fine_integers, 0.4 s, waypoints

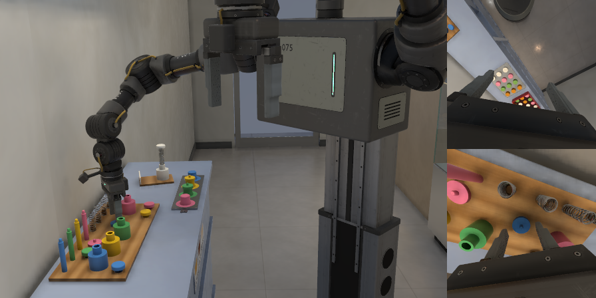R 395 -545 47, -1 0 -100, -23 -97 0, 57. L 576 236 524, 0 0 -100, 0 100 0, 110. Base. Camera 1051 741 657, -63 -73 -28, -75 66 -3
39527,-54452,4666,31194,-3682,-95,5699,57627,23584,52410,4,-31413,3,11000,0,0,0

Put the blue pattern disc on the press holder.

39487,-54494,2447,31198,-3686,-5,5699,57592,23579,52425,4,-31416,3,11000,-3,-1,-3
